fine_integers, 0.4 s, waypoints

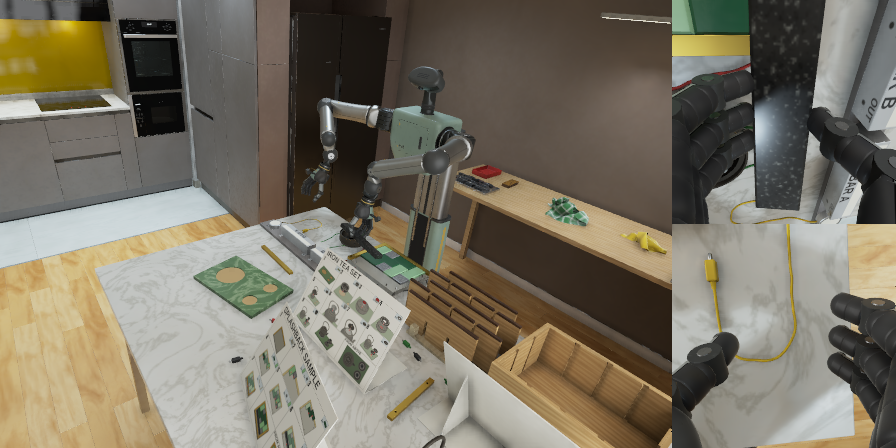R 483 -319 154, 41 -8 -91, -1 -100 9, 61, tips 0 -41 145, 23 39 147, 0 38 147, -23 38 146. L 506 87 136, 22 -7 -97, 98 -1 22, 33, tips 0 24 144, 23 -28 147, 0 -27 147, -23 -26 146. Base. Camera 1652 1329 1080, -56 -68 -47, -79 60 7
48254,-31898,15450,29840,147,6489,6138,0,-4064,14493,2303,3866,14674,0,3844,14685,-2303,3838,14646,50578,8706,13603,20924,20521,1597,3338,0,2428,14420,2303,-2757,14659,0,-2680,14676,-2303,-2591,14647,0,0,0

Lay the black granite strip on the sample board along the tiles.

48253,-31784,15468,29823,154,6480,6151,0,-4038,14494,2303,3852,14604,0,3818,14689,-2303,3810,14650,49343,20622,9622,22669,21654,-96,1891,0,-452,13129,2303,-1018,14154,0,-981,14076,-2303,-892,14048,2,-13,-1
